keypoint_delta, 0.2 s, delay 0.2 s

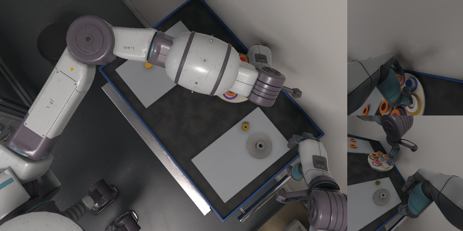R 347 887 25, 0 100 1, 27 -1 96, 46, tips 21 25 153, 34 92 155, 9 91 155. L 258 967 314, -2 100 0, -11 0 -99, 23, tips 25 -27 134, 26 -86 135, 9 -54 84. Base. Camera 1042, 0 99 17, 100 0 0

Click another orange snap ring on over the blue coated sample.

R500500500498500495501499504t500500500i500500500m500500500 L437467522499500496503499505t499502499i499496500m500500508 B500500500
